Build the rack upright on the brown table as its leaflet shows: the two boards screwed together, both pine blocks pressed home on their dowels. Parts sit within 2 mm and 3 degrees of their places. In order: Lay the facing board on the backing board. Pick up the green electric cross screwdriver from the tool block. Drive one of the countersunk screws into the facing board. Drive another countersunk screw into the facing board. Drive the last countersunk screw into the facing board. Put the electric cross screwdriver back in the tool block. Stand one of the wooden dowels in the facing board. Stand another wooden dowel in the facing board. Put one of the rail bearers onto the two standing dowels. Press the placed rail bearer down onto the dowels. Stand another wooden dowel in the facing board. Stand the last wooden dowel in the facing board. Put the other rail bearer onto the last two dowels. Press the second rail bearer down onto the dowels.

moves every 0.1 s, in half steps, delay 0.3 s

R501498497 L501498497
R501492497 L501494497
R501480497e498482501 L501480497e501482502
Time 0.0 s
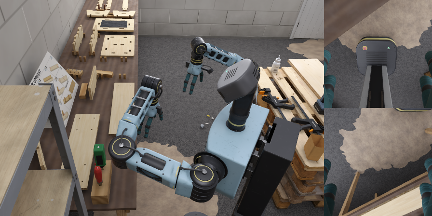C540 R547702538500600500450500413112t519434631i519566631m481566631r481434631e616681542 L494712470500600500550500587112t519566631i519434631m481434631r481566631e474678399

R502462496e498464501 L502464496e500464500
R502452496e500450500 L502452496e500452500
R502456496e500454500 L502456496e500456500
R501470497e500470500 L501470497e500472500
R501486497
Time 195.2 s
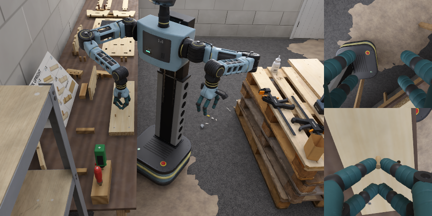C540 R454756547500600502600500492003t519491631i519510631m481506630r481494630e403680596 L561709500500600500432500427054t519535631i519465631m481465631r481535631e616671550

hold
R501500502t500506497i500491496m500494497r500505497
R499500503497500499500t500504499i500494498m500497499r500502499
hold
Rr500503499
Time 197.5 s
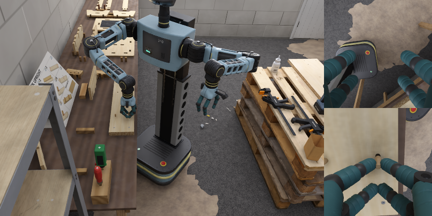C540 R461763543500600500600500500004t519491631i519510631m481506630r481493630e407684593 L561709500500600500432500427054t519535631i519465631m481465631r481535631e616671550

Rt500505498m500496498r500504498
Rt500506498i500492497m500495498r500505498
R498502501t500507497i500491496m500494497r500506497
Ri500490496m500493497r500507497
Rt500506498i500492497m500494498r500506498
Rt500502499i500497499m500498499r500502499
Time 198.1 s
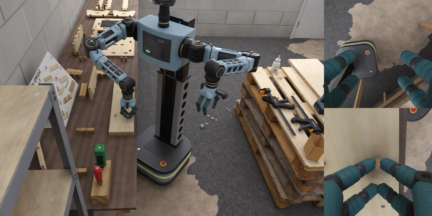C540 R460765544500600500600500500003t519490631i519510631m481506630r481493630e407684593 L561709500500600500432500427054t519535631i519465631m481465631r481535631e616671550

Rt500499500i500501500m500501500r500499500
Rt500496500i500503500m500504500r500496500
Rt500495500i500505500m500505500r500495500
Rt500490500i500510500m500511501r500490501
Rt500493500i500507500
Rt500496500i500504500
Rr500497500
Rr500498500
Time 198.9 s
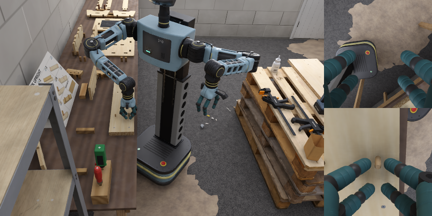C540 R460765543500600500600500500021t519481631i519518631m481515631r481485631e407684593 L561709500500600500432500427054t519535631i519465631m481465631r481535631e616671550

R499498503t500501500
R497484502e497486499
R491470501
R481470501
R472480502
R474496501
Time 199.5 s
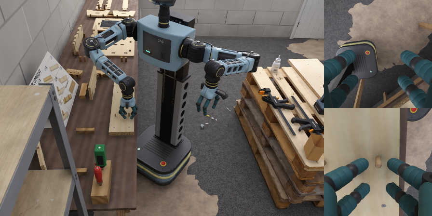C540 R460763543500600500600500500022t519481631i519519631m481518632r481481631e407683593 L561709500500600500432500427054t519535631i519465631m481465631r481535631e616671550

R481510501
R494518502
R497522502
R499524503
R497526502
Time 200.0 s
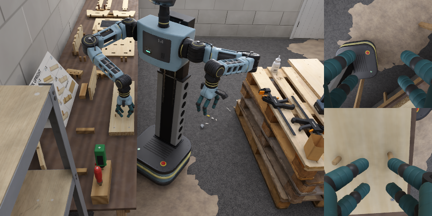C540 R456762543500600500600500500023t519481631i519520631m481518632r481481631e405682595 L561709500500600500432500427054t519535631i519465631m481465631r481535631e616671550

R497524502i500500501
hold
hold
Ri500501503
hold
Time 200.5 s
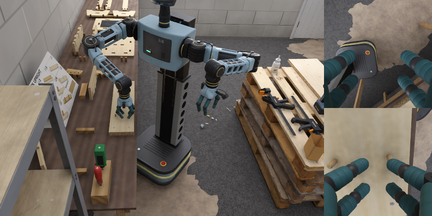C540 R456763543501600500600499500021t519481631i519518629m481518632r481481631e405683595 L562709500500600500432500427054t519535631i519465631m481465631r481535631e616671550

R494512502t500494500i500508504m500506500r500494500
R494492502t500482500i500523503m500518499r500482500
R494464502t500478500i500533502m500523500r500478500
R499426503i500535500
R497394507i500514499
R483388521i500499499
R460398537i500493500
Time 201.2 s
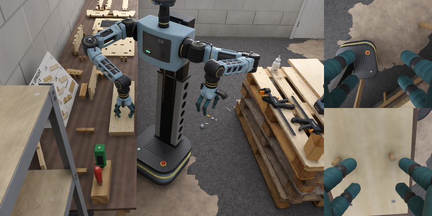C540 R455758543500600500600500500068t519461631i519545632m481538632r481462632e404680595 L561709499500600500432500427054t519535631i519465631m481465631r481535631e616672550

R432426559502498499500i500494500
R410454577503496501500e440468600
R398480588503494501500e441480616
R394492590e450486624
R394496590503496501500
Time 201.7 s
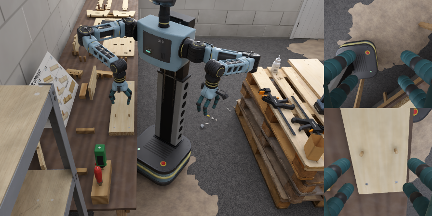C540 R446739551500600499600500501069t519458631i519543631m481542632r481459631e395671608 L561709500500600500432500427054t519535631i519465631m481465631r481535631e616672550

R395500592503496501500
R394500590501494502500
R393502591
R393502591501496502500
R394502593503496501500
